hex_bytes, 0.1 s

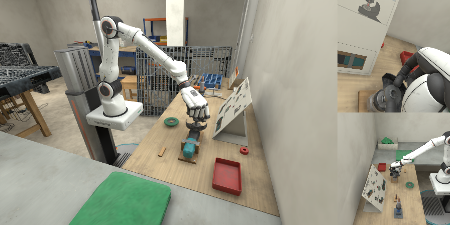R 148 472 728, 1 100 0, 62 -1 -78, 20, tips 24 37 155, 24 93 157, 9 64 89, -14 60 79, -31 60 72. Base. Camera 590, -1 50 87, 100 2 0

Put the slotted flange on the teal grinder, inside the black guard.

8048058218127F981AF73800800800800800800800800800800800800800800800800800800
